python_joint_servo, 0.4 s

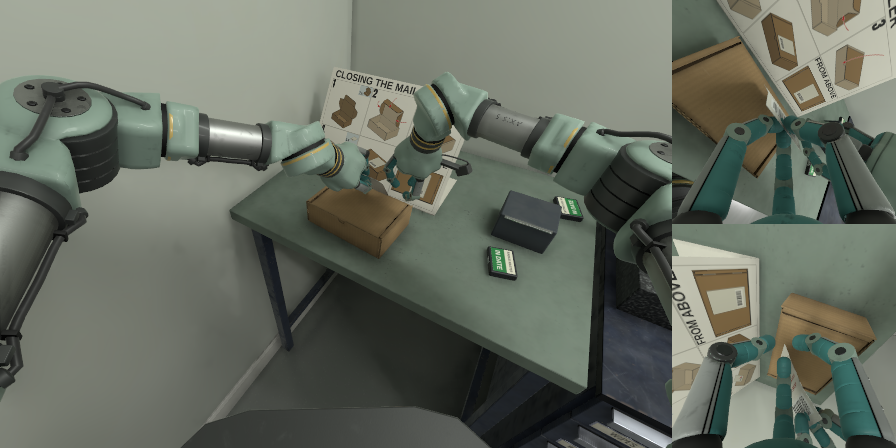R joints 89 28 -88 74 -131 91 75, 680 -172 139, 35 4 -94, -55 82 -17, 24, tips 0 -20 146, 17 10 147, -17 10 147. L joints 102 12 -116 84 -130 34 52, 679 -74 168, 60 -48 -64, 50 -40 77, 0, tips 0 8 146, 6 -4 145, -6 -4 145. Torso joints 432. Base. Camera 111 -3 571, 72 -2 -69, -2 -100 0
right.servo_j([1.562, 0.484, -1.528, 1.292, -2.294, 1.585, 1.311])
right.gripper.move(0.024)
right.move_thumb(0.000, -0.020, 0.146)
right.move_index(0.017, 0.010, 0.147)
right.move_middle(-0.017, 0.010, 0.147)
left.servo_j([1.776, 0.212, -2.025, 1.462, -2.271, 0.600, 0.906])
left.gripper.move(0.000)
left.move_thumb(0.000, 0.008, 0.146)
left.move_index(0.006, -0.004, 0.145)
left.move_middle(-0.006, -0.004, 0.145)
torso.move(0.432)
base.move(0.000, 0.000, 0.000)

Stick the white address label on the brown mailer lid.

right.servo_j([1.546, 0.463, -1.523, 1.253, -2.307, 1.542, 1.300])
right.move_thumb(0.000, -0.020, 0.147)
right.move_index(0.018, 0.010, 0.147)
left.servo_j([1.777, 0.212, -2.025, 1.463, -2.272, 0.600, 0.906])
left.move_thumb(0.000, -0.002, 0.141)
left.move_index(-0.004, 0.002, 0.139)
left.move_middle(0.004, 0.002, 0.139)
